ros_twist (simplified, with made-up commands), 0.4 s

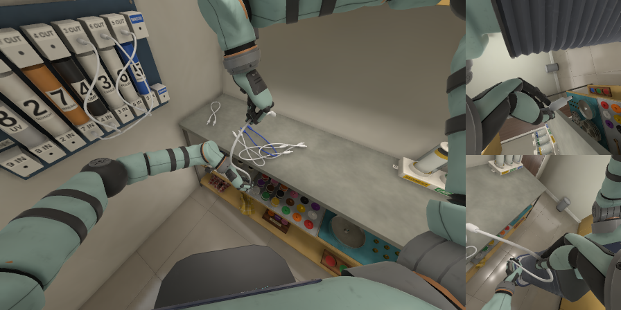R 379 -95 1266, 25 14 -96, -75 -60 -28, 0, tips 11 38 105, 14 44 106, 5 38 53. L 378 -119 961, 12 -76 -64, 98 20 -6, 5, tips 13 -28 105, 18 -51 106, 3 -41 106. Base. Head -8 48. Camera 85 -11 1491, 64 -9 -76, -14 -99 0

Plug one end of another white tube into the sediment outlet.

right_twist: {linear: {x: 0.000, y: 0.000, z: 0.000}, angular: {x: 0.00, y: 0.00, z: 0.00}}
right_gripper: {position: 0.000}
right_thumb: {thumb_x: 0.000, thumb_y: 0.000, thumb_z: 0.000}
right_index: {index_x: 0.000, index_y: 0.000, index_z: 0.000}
right_middle: {middle_x: 0.000, middle_y: 0.000, middle_z: 0.000}
left_twist: {linear: {x: 0.000, y: 0.000, z: 0.000}, angular: {x: 0.00, y: 0.00, z: 0.00}}
left_gripper: {position: 0.000}
left_thumb: {thumb_x: 0.003, thumb_y: -0.034, thumb_z: -0.014}
left_index: {index_x: -0.003, index_y: 0.023, index_z: -0.009}
left_middle: {middle_x: 0.002, middle_y: 0.012, middle_z: -0.007}
cmd_vel: {linear: {x: 0.000, y: 0.000}, angular: {z: 0.000}}
head: {pan: 0.00, tilt: 0.00}
